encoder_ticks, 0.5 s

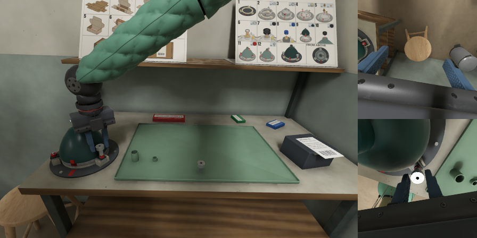R joints 81 18 -122 93 77 -57 -137, 693 27 80, 0 -1 -100, 63 -78 1, 31. L joints 19 70 -30 124 69 -93 42, 571 438 296, 0 0 -100, 0 100 0, 110. Torso joints 930. Base. Camera 256 -224 401, 90 -1 -44, 1 -100 3
2967,2250,665,3103,2924,1402,486,31,2269,2843,1705,3461,2830,992,2527,110,930,0,0,2048

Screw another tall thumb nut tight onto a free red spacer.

2970,2248,658,3102,2926,1408,356,0,2269,2843,1705,3462,2830,992,2528,110,930,0,0,2048
